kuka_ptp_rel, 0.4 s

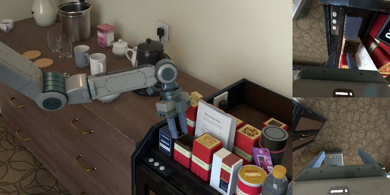R joints 48 0 68 0 -116 0, 725 -239 1084, 0 0 -100, 0 -100 0, 110. L joints 34 24 65 36 -88 -53, 699 433 963, 25 -23 -94, 69 72 0, 36. Torso joints 915. Camera 647 -612 1736, -5 85 -53, 100 6 1

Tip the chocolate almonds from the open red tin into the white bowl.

R: PTP_REL {A1 -0.08, A2 0.02, A3 0.20, A4 0.03, A5 -0.09, A6 0.00}
L: PTP_REL {A1 0.35, A2 -1.13, A3 -7.05, A4 -0.21, A5 5.78, A6 -4.26}
